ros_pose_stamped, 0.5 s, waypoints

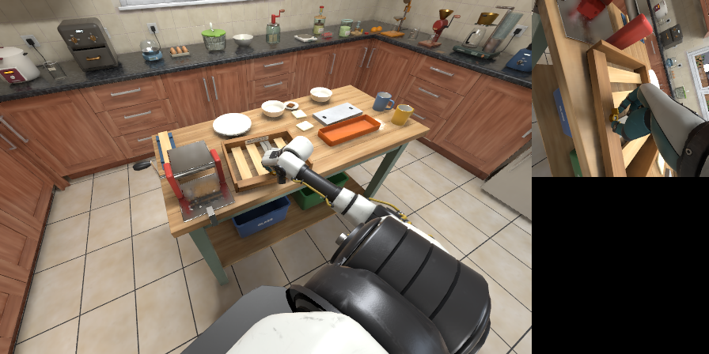R 462 -459 60, 13 -32 -94, 92 38 0, 8, tips 15 31 124, 16 63 125, 6 43 74, -9 40 66, -21 39 60. Base. Head -41 48. Camera 50 -58 656, 51 -44 -74, -66 -75 0
pose: {position: {x: 0.4619, y: -0.4594, z: 0.0596}, orientation: {x: 0.548, y: 0.818, z: -0.097, w: 0.144}}
gripper: {position: 0.0079}
thumb: {thumb_x: 0.0152, thumb_y: 0.0305, thumb_z: 0.1237}
index: {index_x: 0.0157, index_y: 0.0633, index_z: 0.1247}
middle: {middle_x: 0.0063, middle_y: 0.0435, middle_z: 0.0743}
ring: {ring_x: -0.0094, ring_y: 0.0404, ring_z: 0.0660}
little: {little_x: -0.0213, little_y: 0.0394, little_z: 0.0596}
base: {forward: 0.0000, left: 0.0000, turn_left: 0.000}
head: {pan: -0.719, tilt: 0.831}

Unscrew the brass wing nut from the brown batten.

pose: {position: {x: 0.4609, y: -0.4615, z: 0.0585}, orientation: {x: 0.462, y: 0.870, z: -0.081, w: 0.153}}
gripper: {position: 0.0100}
thumb: {thumb_x: 0.0153, thumb_y: 0.0291, thumb_z: 0.1240}
index: {index_x: 0.0155, index_y: 0.0652, index_z: 0.1250}
middle: {middle_x: 0.0062, middle_y: 0.0435, middle_z: 0.0746}
ring: {ring_x: -0.0104, ring_y: 0.0404, ring_z: 0.0660}
little: {little_x: -0.0212, little_y: 0.0389, little_z: 0.0604}
head: {pan: -0.716, tilt: 0.831}
